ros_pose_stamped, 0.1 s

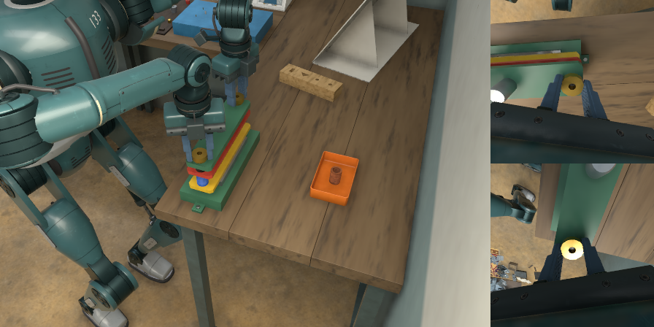R 396 20 141, -1 1 -100, 76 65 0, 31. L 353 221 141, 0 0 -100, 8 100 0, 31. Base. Camera 845 -474 765, -40 59 -70, 84 55 -2
right_pose: {position: {x: 0.3965, y: 0.0200, z: 0.1408}, orientation: {x: -0.420, y: -0.908, z: -0.003, w: 0.005}}
right_gripper: {position: 0.0308}
left_pose: {position: {x: 0.3526, y: 0.2214, z: 0.1409}, orientation: {x: -0.040, y: -0.999, z: 0.000, w: 0.002}}
left_gripper: {position: 0.0308}
base: {forward: 0.0000, left: 0.0000, turn_left: 0.000}

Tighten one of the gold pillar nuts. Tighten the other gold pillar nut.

right_pose: {position: {x: 0.3965, y: 0.0211, z: 0.1409}, orientation: {x: -0.610, y: -0.793, z: 0.001, w: 0.006}}
right_gripper: {position: 0.0218}
left_pose: {position: {x: 0.3517, y: 0.2214, z: 0.1402}, orientation: {x: -0.259, y: -0.966, z: 0.005, w: 0.006}}
left_gripper: {position: 0.0218}
base: {forward: 0.0000, left: 0.0001, turn_left: 0.000}
